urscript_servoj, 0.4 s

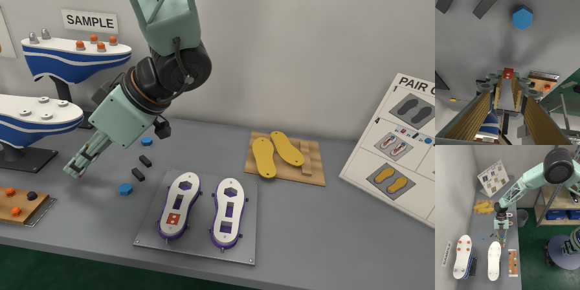R joints 10 59 90 53 54 38, 884 68 60, 1 66 -75, -100 -1 -2, 20. Torso joints 166. Camera 444 -264 453, 82 7 -56, 13 -99 7
servoj([0.1802, 1.0271, 1.5627, 0.9295, 0.9481, 0.6617])
rq_move(227)
set_torso([0.166])

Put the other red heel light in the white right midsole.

servoj([0.2047, 1.0196, 1.4012, 0.5330, 1.1071, 0.6019])
rq_move(240)
